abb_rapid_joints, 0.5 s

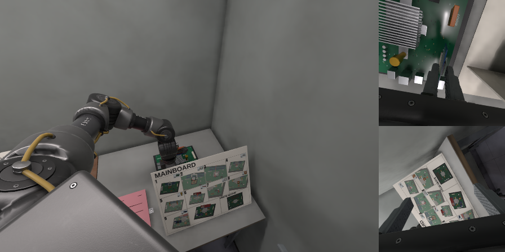R joints -23 34 -34 132 0 -34 -65, 327 -128 980, 67 53 -51, -51 -16 -84, 110. L joints 64 49 -104 92 -56 -18 -88, 436 377 868, 0 -1 -100, -60 -80 1, 12. Torso joints 924. Base. Head 34 43. Camera 118 46 1625, 60 41 -69, 57 -82 0
T_ROB_R: MoveAbsJ [-23.2,34.1,-33.9,131.7,-0.4,-34.1,-65.0], vmax, fine, tool0;
T_ROB_R: g_MoveTo 110.0;
T_ROB_L: MoveAbsJ [63.5,49.2,-103.7,91.6,-55.8,-17.5,-87.7], vmax, fine, tool0;
T_ROB_L: g_MoveTo 12.5;
Set_torso [924.2];
Set_base [0.0,0.0,0.0];
Set_head [34.5,43.5];

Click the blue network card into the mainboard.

T_ROB_R: MoveAbsJ [-23.5,33.7,-33.9,131.9,-0.1,-34.4,-65.7], vmax, fine, tool0;
T_ROB_L: MoveAbsJ [61.9,64.8,-100.3,107.2,-42.7,-23.9,-91.7], vmax, fine, tool0;
T_ROB_L: g_MoveTo 51.1;
Set_base [0.1,0.1,0.0];
